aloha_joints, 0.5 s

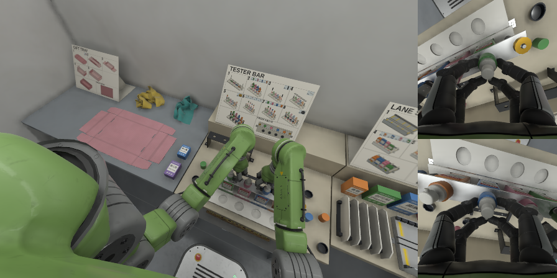R joints -18 -5 37 82 116 152 31, 462 -75 146, 0 0 -100, -23 97 0, 27, tips 19 -21 147, 18 22 147, -18 8 143, -18 -6 142. L joints -19 -9 46 76 59 -147 -39, 461 70 147, 0 0 -100, 45 89 0, 27, tips 19 21 147, 18 -22 146, -18 -8 144, -18 9 143. Torso joints 809. Base. Camera 101 30 848, 55 24 -80, 40 -92 0
[-0.326, -0.155, 0.798, 1.319, 1.032, -2.567, -0.677, 0.21, 0.019, 0.021, 0.147, 0.018, -0.022, 0.146, -0.018, -0.008, 0.144, -0.018, 0.009, 0.143, -0.312, -0.083, 0.644, 1.440, 2.027, 2.658, 0.542, 0.21, 0.019, -0.021, 0.147, 0.018, 0.022, 0.147, -0.018, 0.008, 0.143, -0.018, -0.006, 0.142, 0.809, 0.000, 0.000, 0.000]

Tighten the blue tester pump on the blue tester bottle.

[-0.366, -0.127, 0.659, 1.471, 1.109, -2.662, -1.653, 0.09, 0.018, 0.011, 0.144, 0.019, -0.008, 0.141, -0.018, -0.005, 0.142, -0.018, 0.007, 0.143, -0.270, -0.096, 0.596, 1.517, 1.994, 2.701, 1.591, 0.10, 0.019, -0.012, 0.144, 0.018, 0.010, 0.143, -0.018, 0.011, 0.144, -0.018, -0.009, 0.143, 0.810, 0.000, 0.000, 0.000]
